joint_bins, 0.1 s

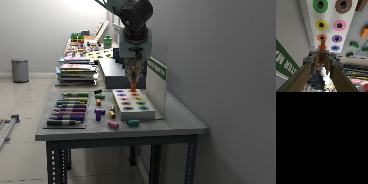R joints 24 72 51 41 74 54, 1026 -215 127, 11 64 -76, -99 12 -4, 16. Torso joints 194. Base. Camera 823 -1379 388, 18 94 -27, 98 -18 4

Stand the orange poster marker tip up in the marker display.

129 131 122 130 133 132 0 128 128 128 128
